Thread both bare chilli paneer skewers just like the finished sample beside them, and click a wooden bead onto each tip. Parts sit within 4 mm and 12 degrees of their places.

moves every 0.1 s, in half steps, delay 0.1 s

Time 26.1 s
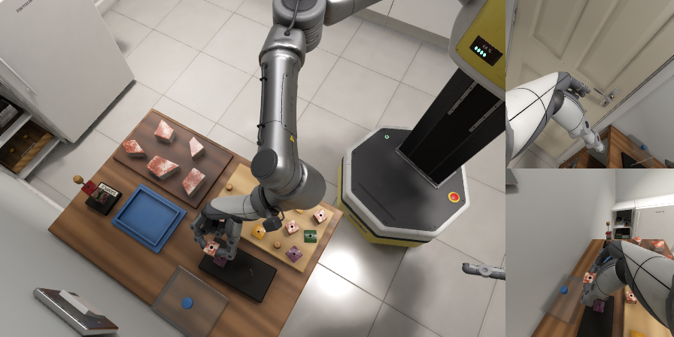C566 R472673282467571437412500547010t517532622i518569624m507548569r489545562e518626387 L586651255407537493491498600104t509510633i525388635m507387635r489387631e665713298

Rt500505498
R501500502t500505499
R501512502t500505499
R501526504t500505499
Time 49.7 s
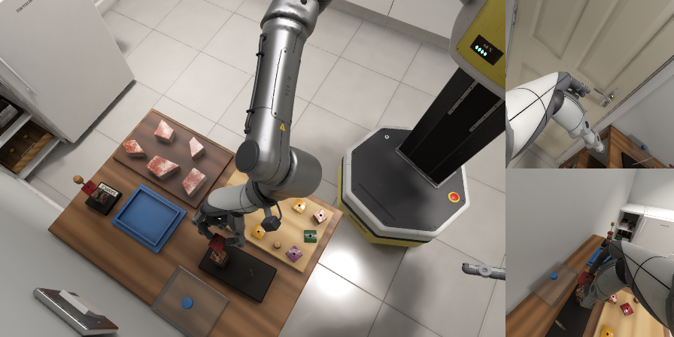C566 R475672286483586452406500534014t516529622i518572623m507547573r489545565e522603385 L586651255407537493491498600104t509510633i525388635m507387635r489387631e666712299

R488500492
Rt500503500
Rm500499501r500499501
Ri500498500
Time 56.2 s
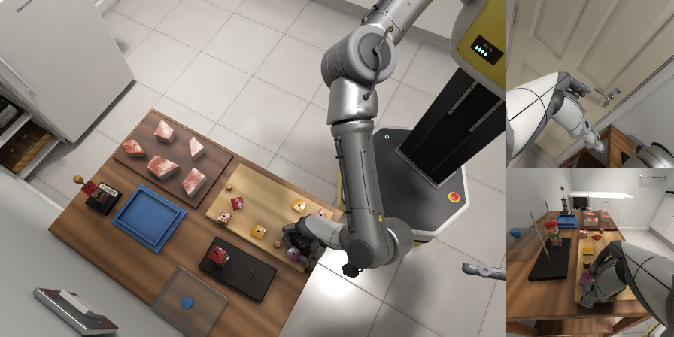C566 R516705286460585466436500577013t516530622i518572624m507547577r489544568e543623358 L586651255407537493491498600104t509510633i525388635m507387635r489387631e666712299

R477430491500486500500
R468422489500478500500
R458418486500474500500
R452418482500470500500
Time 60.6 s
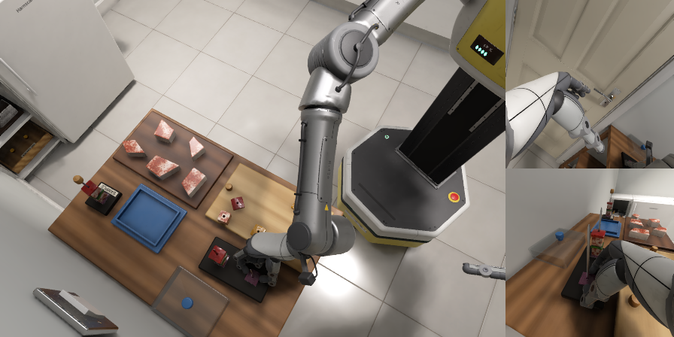C566 R492706274475585453412500547015t516529622i518573624m507547574r489545565e537627363 L586651255407537493491498600104t509510633i525388635m507387635r489387631e666712299

Rt500499500i500501500
Rt500497500i500503500
Rt500496500
hold
Rt500497500
hold
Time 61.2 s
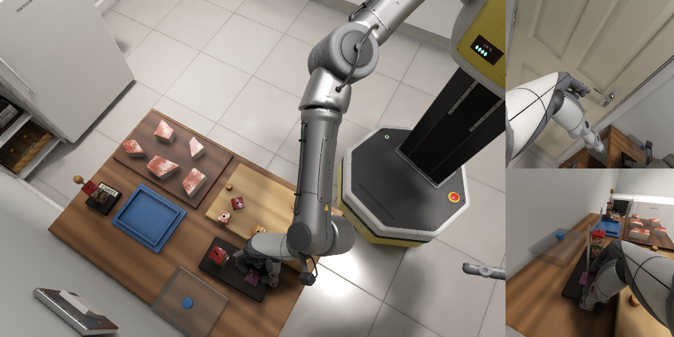C566 R492706274475585453412500547020t516526622i518576624m507547574r489545565e537627362 L586651255407537493491498600104t509510633i525388635m507387635r489387631e666712299

Ri500499500
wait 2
R508494516t500500501
R518488531498502501500
R532478550496510501500m500500501r500500501
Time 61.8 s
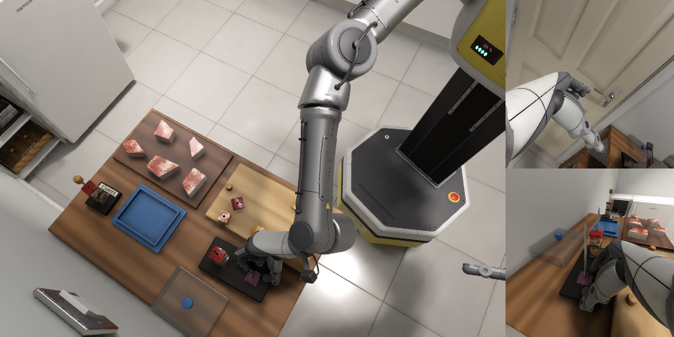C566 R494706275475585453412500547020t515525622i518575624m507547574r489545565e536626363 L586651255407537493491498600104t509510633i525388635m507387635r489387631e666712299

R548474565495518504500t500501500m500500504r500499504
R565474569493524505500m500500505r500499505
R577478567491528505500r500499504
R583480560492532507500m500500502r500500503
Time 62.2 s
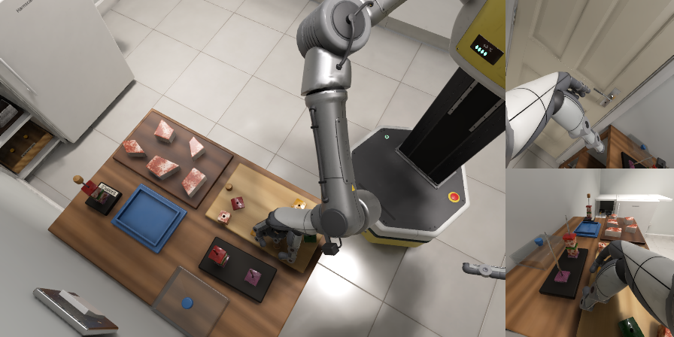C566 R505700289466581453419500559020t516525623i518575624m507547578r489544569e532616368 L586651255407537493491498600104t509510633i525388635m507387635r489387631e666712299

R588484556493534509500
R592486550493532509500m500500501r500500501
R593488548493532509500
R590490545494528507500e538498464
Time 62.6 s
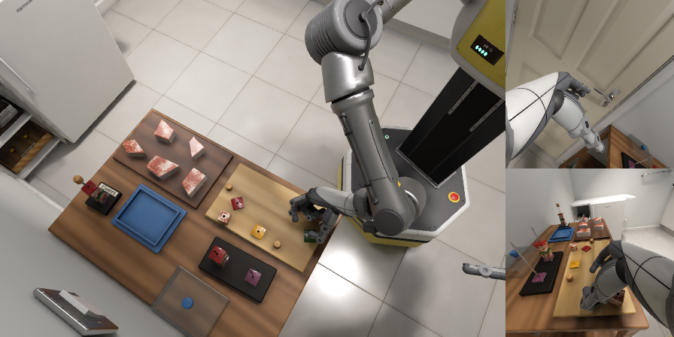C566 R523697301450575457435500576019t516526623i518575624m507547580r489544571e535613365 L586651255407537493491498600104t509510633i525388635m507387635r489387631e666712299

R582492541496522506500e541492463
R563492531498514505500e532492473
R542494520e518500485
R520498512
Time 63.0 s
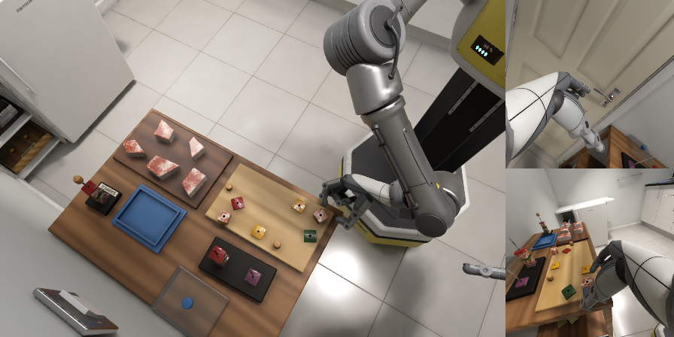C566 R538695308441571462446500584019t516526623i518575624m507547580r489544571e542611359 L586651255407536493491498600104t509510633i525388635m507387635r489387631e666712298

hold
R501500504500502500500
hold
hold
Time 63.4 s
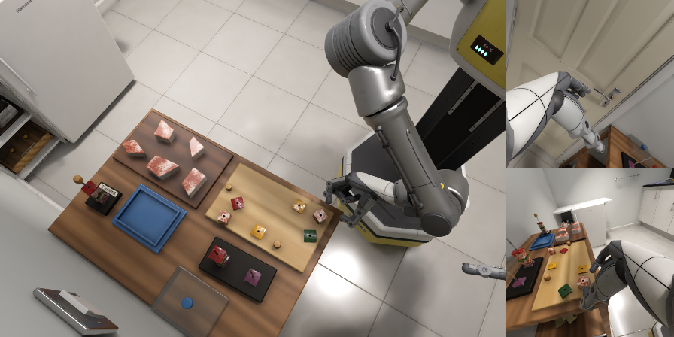C566 R540695309441572463447500585019t516526623i518575624m507547580r489544571e543612358 L586651255407537493491498600104t509510633i525388635m507387635r489387631e666712298

R491506504
R478514504
R471522503
R471526498
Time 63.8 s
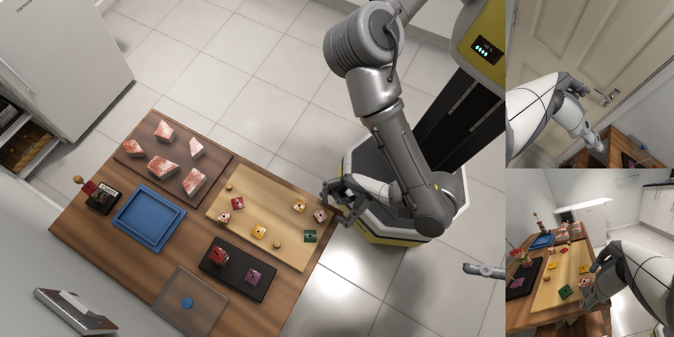C566 R537698309441572463447500585019t516526623i518575624m507547580r489544571e542613358 L586651255407537493491498600104t509510633i525388635m507387635r489387631e666712299

R478524498
R487522499
R494516500
R498510501t500502500i500498500
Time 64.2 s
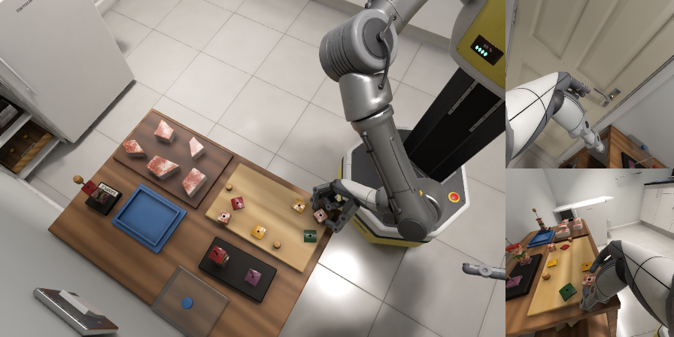C566 R532703308441572463447500585019t516526623i518575624m507547580r489544571e541617359 L586651255407537493491498600104t509510633i525388635m507387635r489387631e666712298

R499506503t501506500i500495500
Ri500495500
Rt501506500i501495500
Rt501506500i501495500
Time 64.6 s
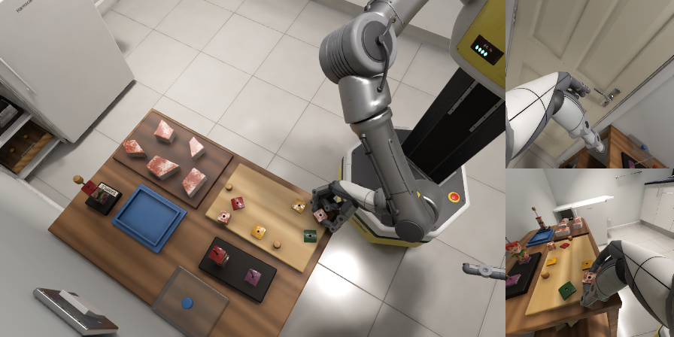C566 R532705308441572463447500585011t516531623i518570624m507547580r489544571e541618359 L586651255407537493491498600104t509510633i525388635m507387635r489387631e666712298

Rt500502499i500498499
Rt500504498i500496498m500500498r500500498
R501496502t500505498i500495497m500500496r500500497
R498486501i501494498r500500497
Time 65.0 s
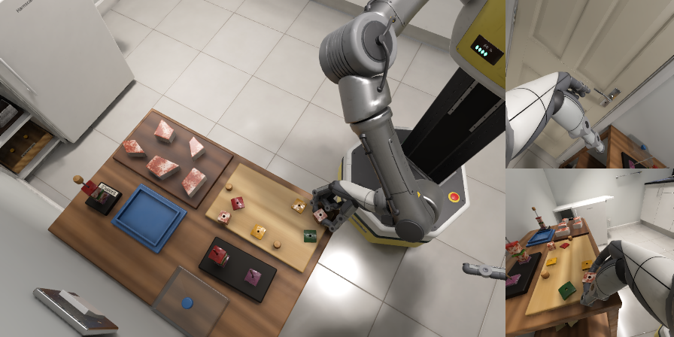C566 R532705308441572463447500585010t517532622i518570624m507547579r489544570e541618359 L586651255407537493491498600104t509510633i525388635m507387635r489387631e666712298

R495474498t500505499m500500497r500500497
R486458490500498500500t500505499i501495499m500500497r500500497
R473446480500494500500m500500497r500500497
R458438469500484500500t500505499m500500497r500500497
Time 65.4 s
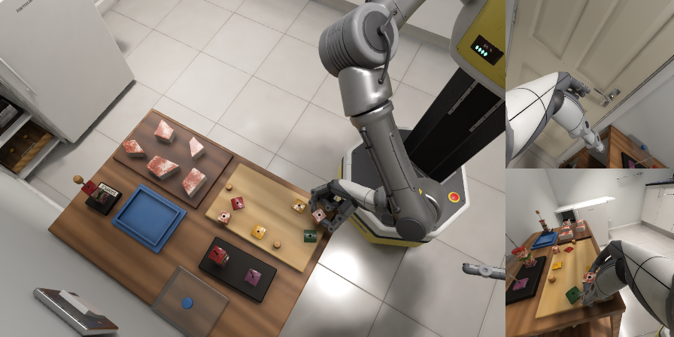C566 R530698306441572462446500584009t517533622i518569624m507547574r489544566e541614359 L586651255407537493491498600104t509510633i525388635m507387635r489387631e666712298

R446434461500476500500t500505499m500500497r500501497
R438434455500472500500
R434438450500470500500m500501498r500501499
R431442447498468501500
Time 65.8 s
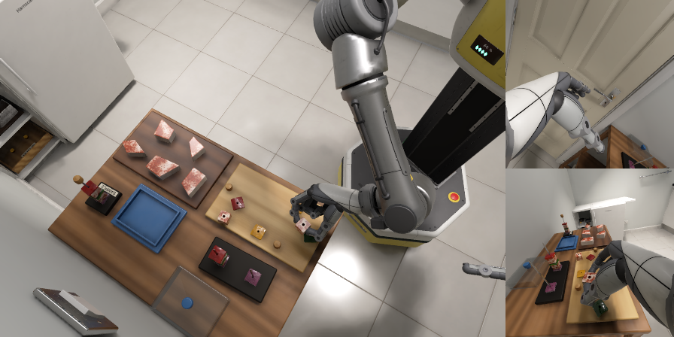C566 R518684296449572453432500573009t517533622i518569624m507547571r489545563e538603364 L586651255407537493491498600104t509510633i525388635m507387635r489387631e666712299

R430446445498468501500r500501499
R427452444498470501500
R428458446498470501500
R436470451498476501500
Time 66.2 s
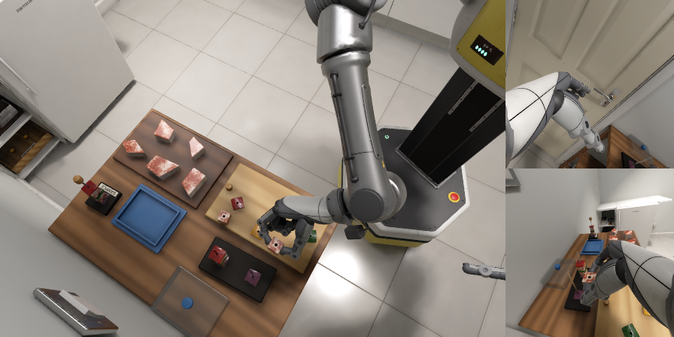C566 R503674282461572443417500555010t517533622i518569624m507548570r489546562e534598370 L586651255407537493491498600104t509510633i525388635m507387635r489387631e666712299

R448480458498486501500
R463490469498492501500
R476498481
R489500494
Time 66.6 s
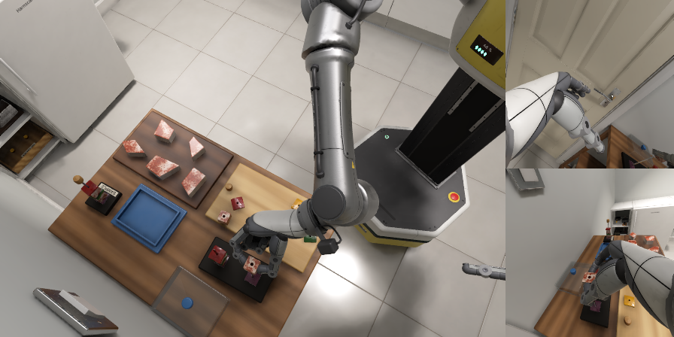C566 R492670273467572439412499547010t517533622i518569624m507548570r489546562e533600371 L586651255407537493491498600104t509510633i525388635m507387635r489387631e666712298

hold
R501498504
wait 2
R501502502
R501504504
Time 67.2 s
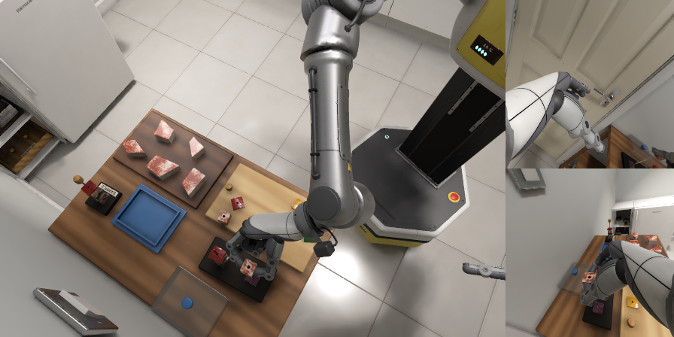C566 R491670272467572438412500547010t517533622i518569624m507548570r489546562e533601370 L586651255407537493491498600104t509510633i525388635m507387635r489387631e666712299

R503504503
R501504504
R501506504
R501506504
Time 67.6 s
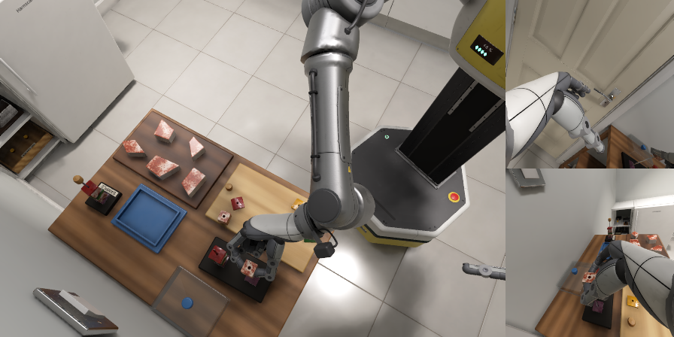C566 R492672272467572438412500547010t517533622i518569624m507548570r489546562e533602370 L586651255407537493491498600104t509510633i525388635m507387635r489387631e666712299

R501508504
R501510504
R501522502
R501536502
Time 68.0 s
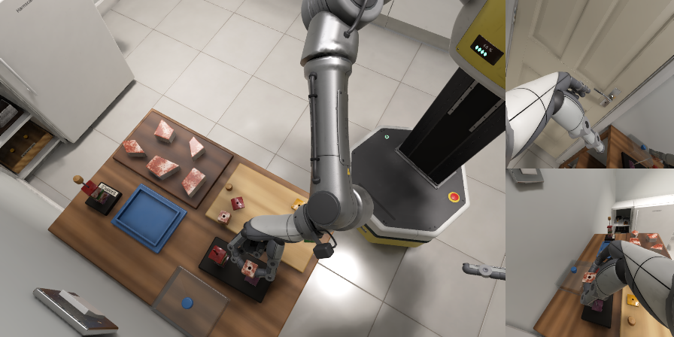C566 R492674272467572438412500547010t517533622i518569624m507548570r489546562e533603369 L586651255407537493491498600104t509510633i525388635m507387635r489387631e666712298

R501548504
R500552504
R500552504
R501546504
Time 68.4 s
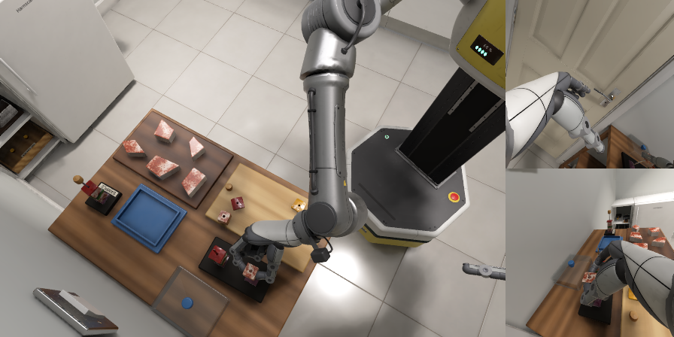C566 R492684272467572439412500547010t517533622i518569624m507548570r489546562e533609367 L586651255407537493491498600104t509510633i525388635m507387635r489387631e666712298

R501542504
R501538502
R501536504
R500528504
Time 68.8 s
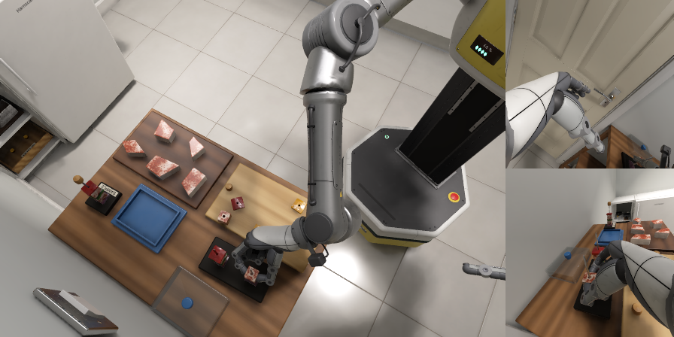C566 R492694272467572438412500547010t517533622i518569624m507548570r489546562e534616365 L586651255407537493491498600104t509510633i525388635m507387635r489387631e666712298

R501524504
R501520504t500504499i500496498
R501512504t500501500i500499500
R501506504t500499500i500501500
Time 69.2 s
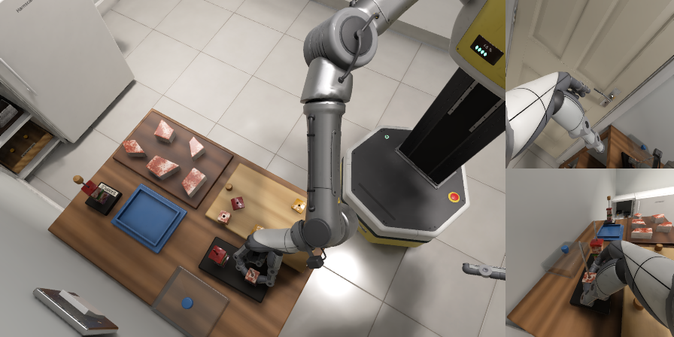C566 R492701272467572439412500547010t517532622i518569624m507548570r489546562e535621364 L586651255407537493491498600104t509510633i525388635m507387635r489387631e666712298

hold
Rt500499500i500501500
R501498502t500499500
Rt500497500i500503500
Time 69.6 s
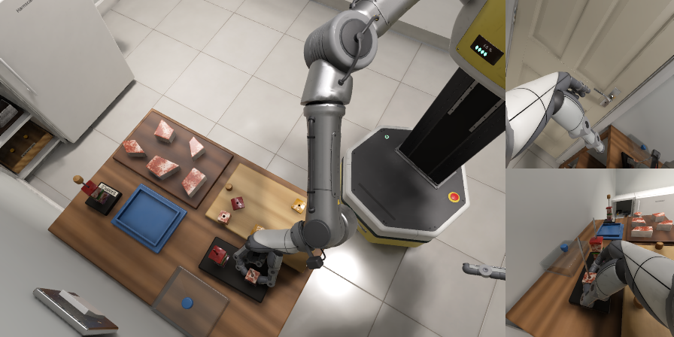C566 R492701272467572438412500547013t516531623i518571624m507548570r489546562e535621364 L586651255407537493491498600104t509510633i525388635m507387635r489387631e666712298

Rt499494500i499506500m500499503r500499503
Rt499494500m500499506r500499505
Rm500500507r500499506
R500498506i500501499m500500506r500499506
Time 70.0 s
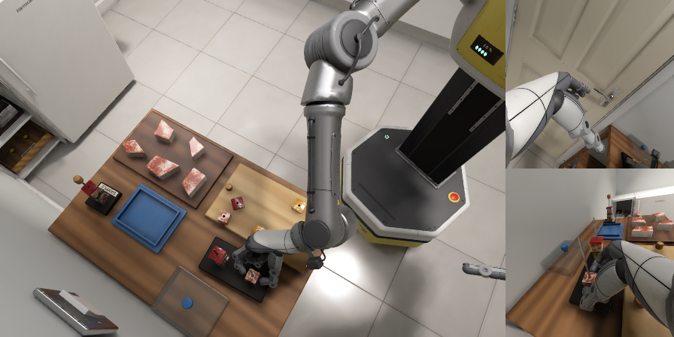C566 R492702272467572438412500547021t515525623i517577624m507547574r489545566e535622364 L586651255407537493491498600104t509510633i525388635m507387635r489387631e666712299

R506494515501498497500
R512488525503494497500m500500502
R515482533506486498500r500500501
R519480538509478496500m499500501
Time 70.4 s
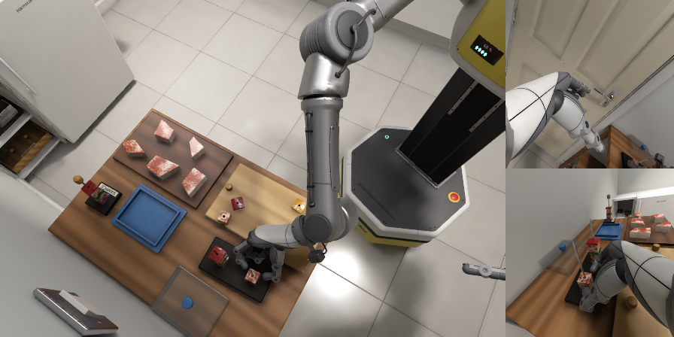C566 R494700276471574439409500542022t515524623i517577623m507547579r489544571e531617368 L586651255407537493491498600104t509510633i525388635m507387635r489387631e666712299

R522480541513474495500
R524480540515470494500m500500501
R528482539515470494500
R533484535514470497500
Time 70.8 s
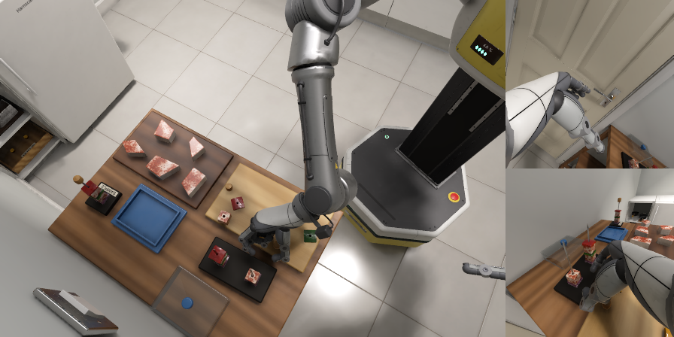C566 R499697284485580441403500524022t515524623i517577623m507547580r489544571e526609376 L586651255407537493491498600104t509510633i525388635m507387635r489387631e666712299

R536486527514472497500
R538490520512476498500
R535494512508484499500
R530498506506490498500
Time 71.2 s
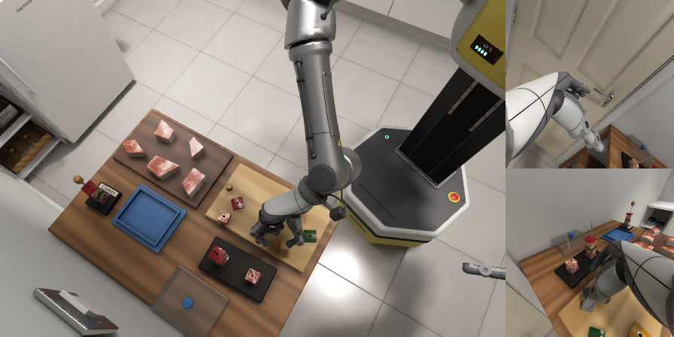C566 R507695289497585447400499505022t515524623i517577623m507547580r489544571e523602383 L586651255407537493491498600104t509510633i525388635m507387635r489387631e666712299

R518498502
R507498502
hold
hold
R512504510
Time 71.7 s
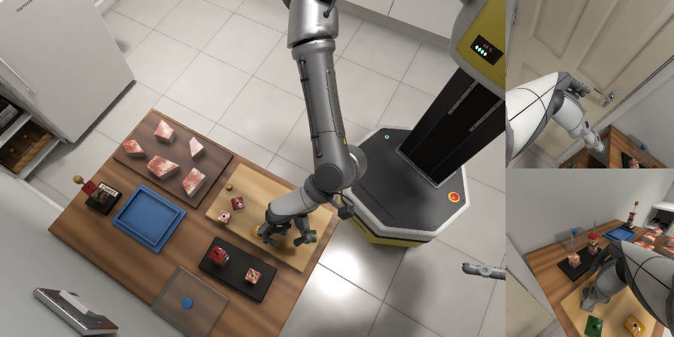C566 R510695289499586449400500502022t515524623i517577623m507547580r489544571e524600383 L586651255407537493491498600104t509510633i525388635m507387635r489387631e666712298

R529510519
R542518527500502500500e506502489
R552524529
R553528527500502500500
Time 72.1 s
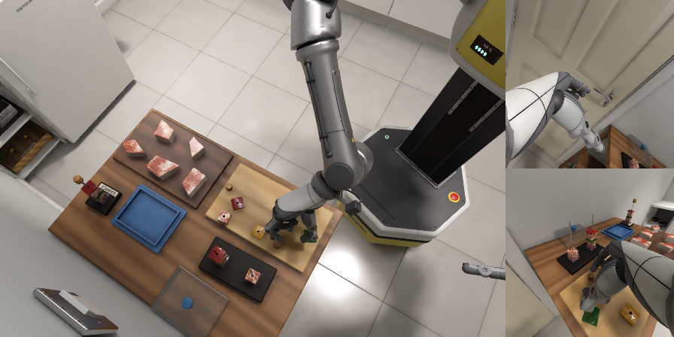C566 R516697293499586449400500503022t515524623i517577623m507547580r489544571e524600382 L586651255407537493491498600104t509510633i525388635m507387635r489387631e666712298

R546528519
R531528509
R519526504
R510520503
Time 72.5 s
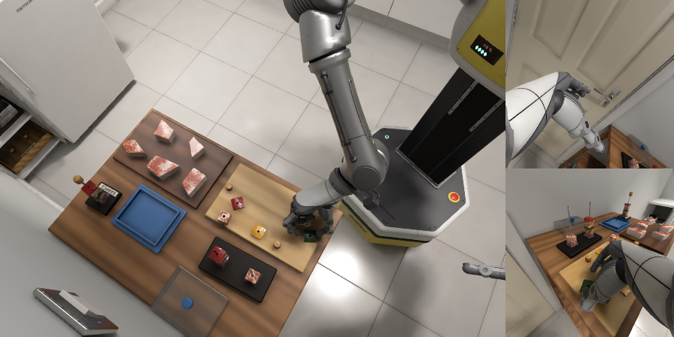C566 R525703296498586448400500504022t515524623i517577623m507547580r489544571e525603379 L586651255407537493491498600104t509510633i525388635m507387635r489387631e666712298

R503512501t500502499i500499500
R501506502t501506499i500496500
R501502502t501505500
Rt501504500i501496500
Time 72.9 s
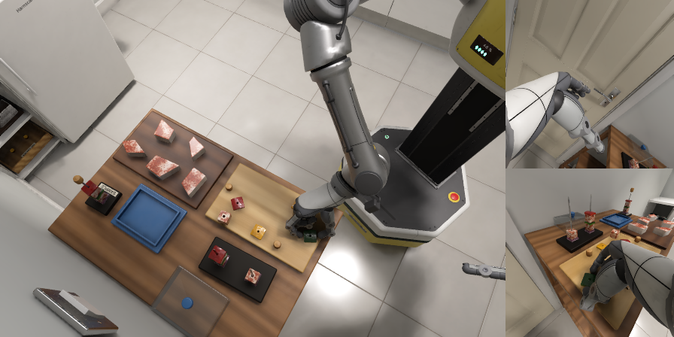C566 R526707296498586449400500504019t516526622i517576623m507547580r489544571e526606378 L586651255407537493491498600104t509510633i525388635m507387635r489387631e666712298

Rt501504500i501496500
Rt501504500i501496500
Rt500502500i500499500m500500499
R501496502t500503499i500497498m500500497r500500497
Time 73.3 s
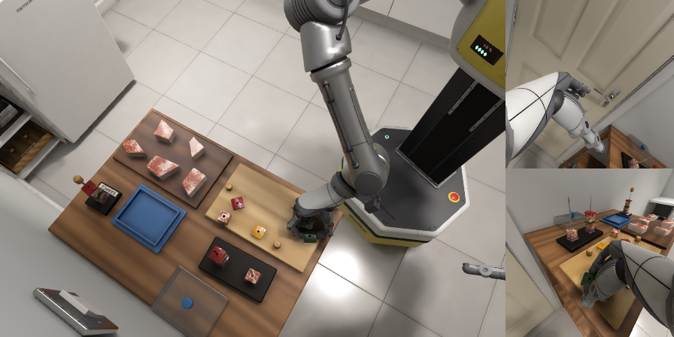C566 R526707296498586449400500504013t516530622i518572624m507547580r489544571e526606378 L586651255407537493491498600104t509510633i525388635m507387635r489387631e666712298

R499486503m500500496
R496472500t500504499i500495499r500500497
R486454492500504500500m500500497r500500497
R475438486500510500500t500504499m500500497r500500497
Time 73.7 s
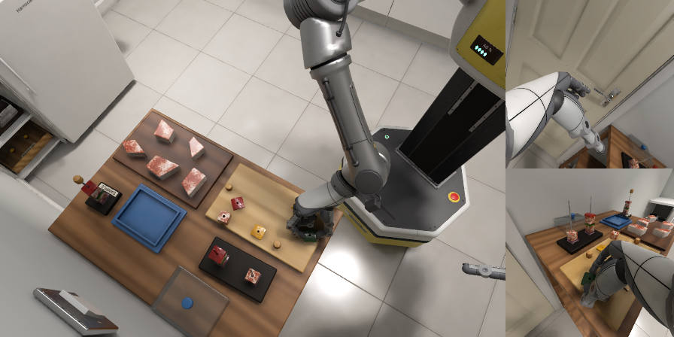C566 R526704296498586449400500504013t516530622i518572623m507547577r489544568e526604378 L586651255407537493491498600104t509510633i525388635m507387635r489387631e666712298

R461428476500518500500m500500497r500501497
R450424465500526500500
R441426458500530500500
R436430456501530502500
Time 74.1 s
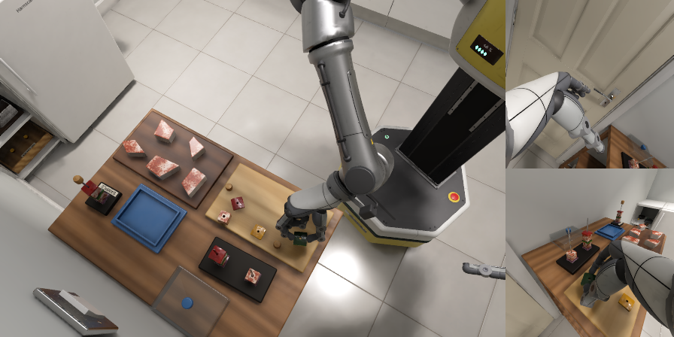C566 R517690290492586449401500517013t516530622i518571624m507547573r489545564e527597379 L586651255407537493491498600104t509510633i525388635m507387635r489387631e666712298

R431436454499530503500m500500499
R431444454498530501500
R437458458498524501500
R443472464498516501500
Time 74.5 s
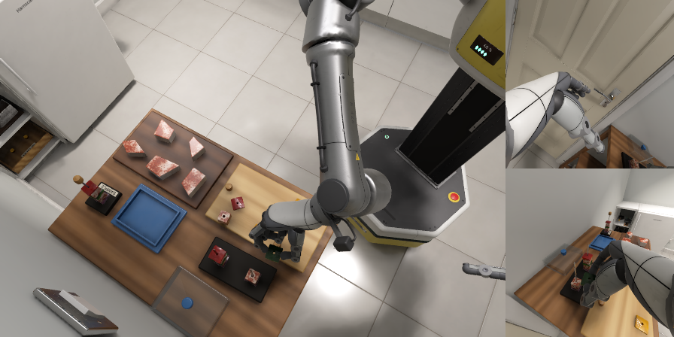C566 R502676280480586453408500539013t516530622i518571624m507547572r489545564e532598372 L586651255407537493491498600104t509510633i525388635m507387635r489387631e666712298

R458486473499510503500
R473496485499504503500
R487500494
hold
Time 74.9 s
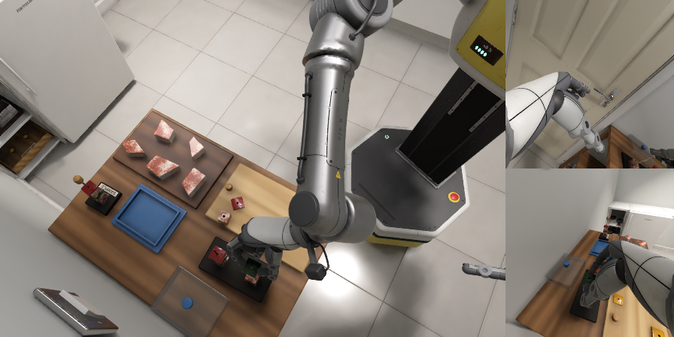C566 R492673273476586455412500547013t516530622i518571624m507547572r489545564e536603366 L586651255407537493491498600104t509510633i525388635m507387635r489387631e666712298

hold
R500498504
hold
R501502504
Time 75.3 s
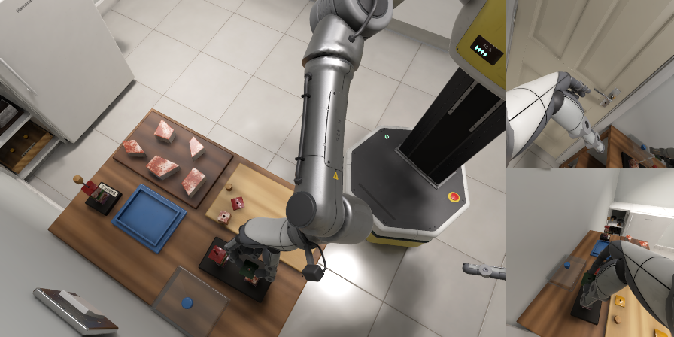C566 R491673272476586455412500547013t516530622i518571624m507547572r489545564e536604366 L586651255407537493491498600104t509510633i525388635m507387635r489387631e666712298

R503504503
R503504503
R501506504
R501506504
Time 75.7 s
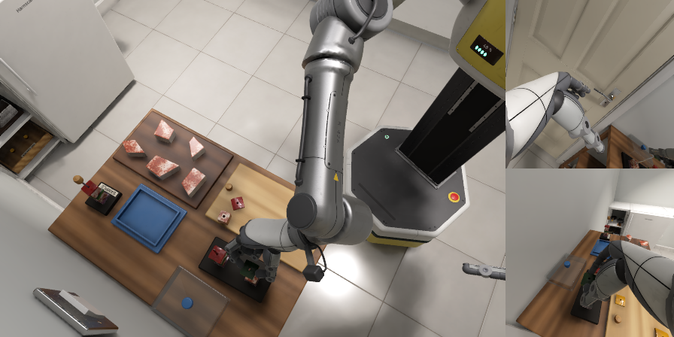C566 R492674272476586455412500547013t516530622i518571624m507547572r489545564e536604365 L586651255407537493491498600104t509510633i525388635m507387635r489387631e666712298

R501506504
R501508504
R501510504
R501522504
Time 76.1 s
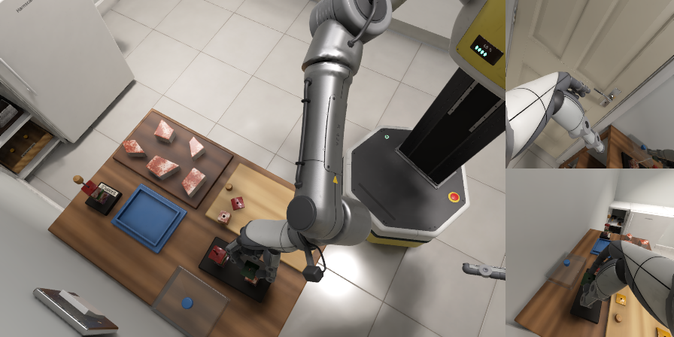C566 R492676273476586455412500547013t516530622i518571624m507547572r489545564e536605365 L586651255407537493491498600104t509510633i525388635m507387635r489387631e666712298

R501534504
R501542504
R501546504
R499544503
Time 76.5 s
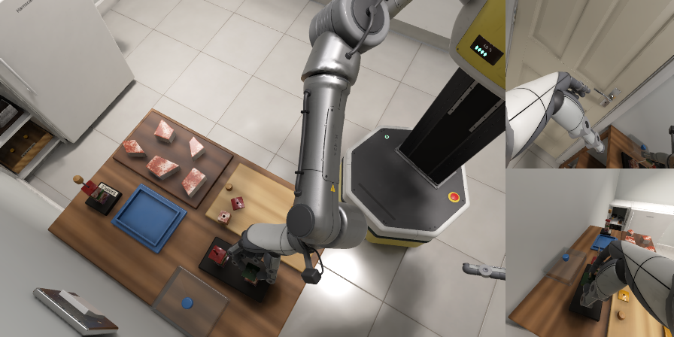C566 R492684273476586455412500547013t516530622i518571624m507547572r489545564e537610364 L586651255407537493491498600104t509510633i525388635m507387635r489387631e666712298

R500540504
R501534504
R501530502
R501526504
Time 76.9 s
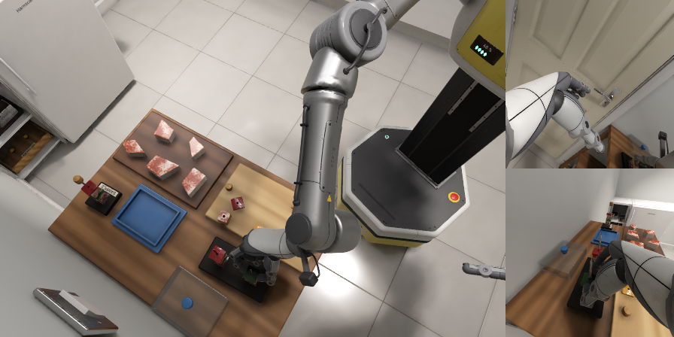C566 R492693273476586455412500547013t516531622i518571624m507547572r489545564e537616363 L586651255407537493491498600104t509510633i525388635m507387635r489387631e666712298

R501520504t500503500i501497499
R501514504t500501500i500499500
R501508504t500499500i500501500
hold
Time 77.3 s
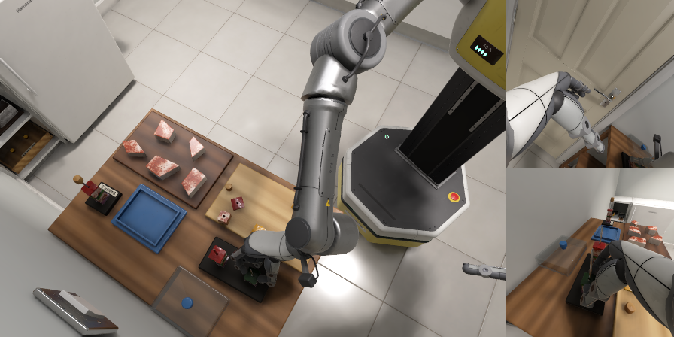C566 R492698273476586455412500547013t516530622i518572624m507547572r489545564e538619362 L586651255407537493491498600104t509510633i525388635m507387635r489387631e666712298

Rt500499500i500501500
Rt500499500i500501500
Rt499497500i499503500
hold
R500496506i500502500m500500503r500499502
R505492519498500501500m500500505r500499505
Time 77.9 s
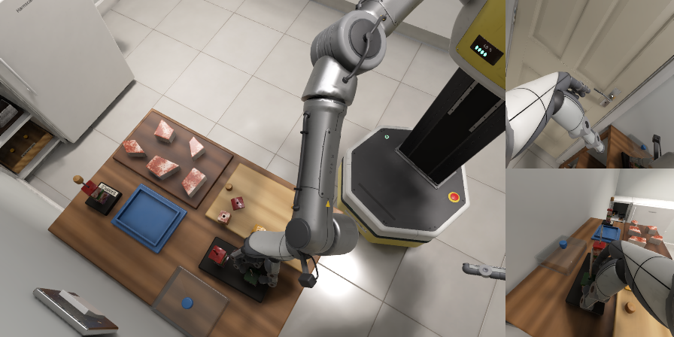C566 R492698273476586455412500547019t516527622i517575624m507547572r489545564e538620362 L586651255407537493491498600104t509510633i525388635m507387635r489387631e666712298

R506486538496500501500m500500506r500499505
R497484565491496504500m500500504r500500504
R484486592486494508500m500500503
R472494607482494509500
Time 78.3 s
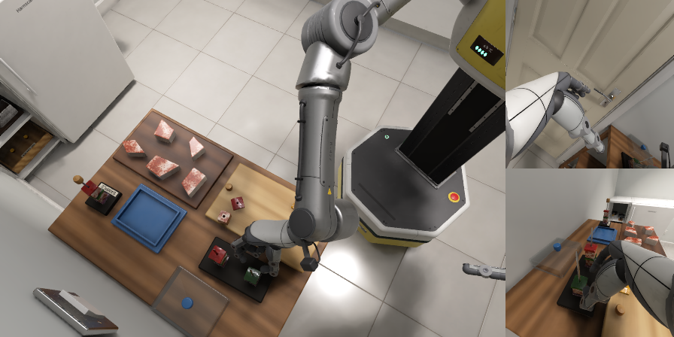C566 R492696280475583451411500546019t516526622i517576624m507547578r490544570e532613368 L586651255407536493491498600104t509510633i525388635m507387635r489387631e666712298

R464498608480494510500r500500501e452460582
R461502605481494507500
R464500595483494506500
R472500573489496504500
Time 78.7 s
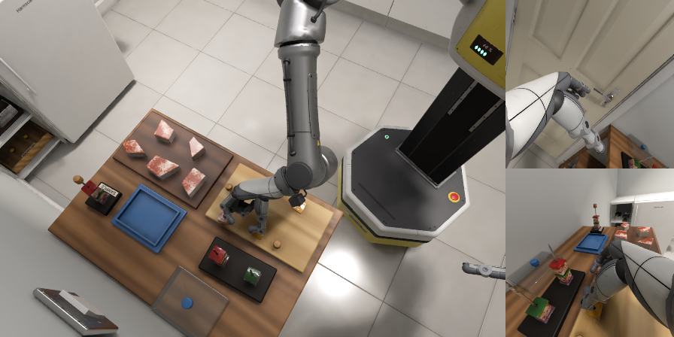C566 R484695302472574438409500541019t516526622i517576624m507547580r489544571e520603387 L586651255407537493491498600104t509510633i525388635m507387635r489387631e666712298

R480500548
R491500523
R500500506501500502500
hold
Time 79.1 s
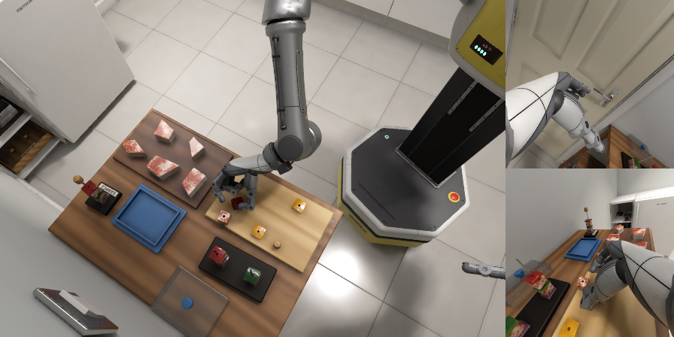C566 R479695313472570434408501539019t516526622i517576624m507547580r489544571e516602397 L586651256407537493491498600104t509510633i525388635m507387635r489387631e666712298

R501498502
R498498501
R492506497
R485514489
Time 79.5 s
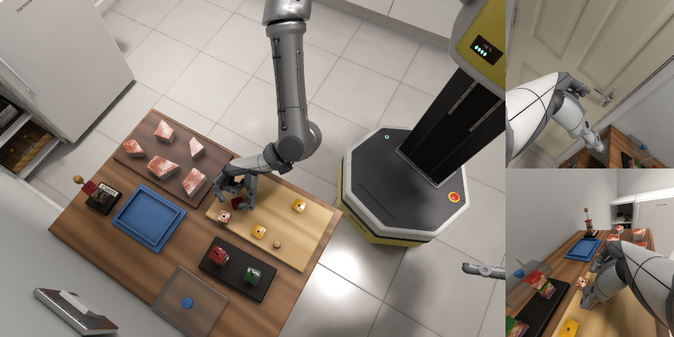C566 R479695313472570434408500539019t516526622i517576624m507547580r489544571e516602397 L586651255407537493491498600104t509510633i525388635m507387635r489387631e666712298

R478522483
R478526481
R485524484
R492520490
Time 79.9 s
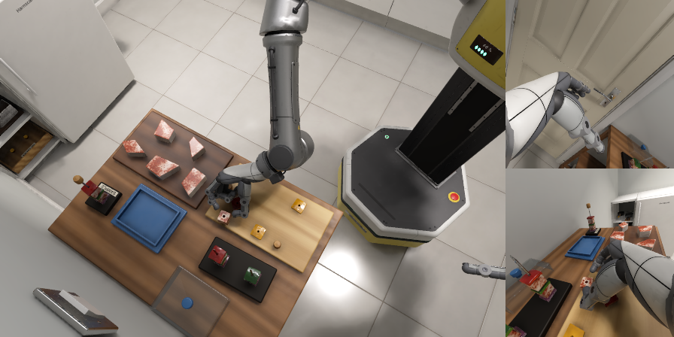C566 R475700309472570434408500539019t516526622i517576624m507547580r489544571e516607394 L586651255407537493491498600104t509510633i525388635m507387635r489387631e666712298

R496516495
R499512498t500502500i500498500
Rt501505500i501495500
R503502501t501505500i501495500
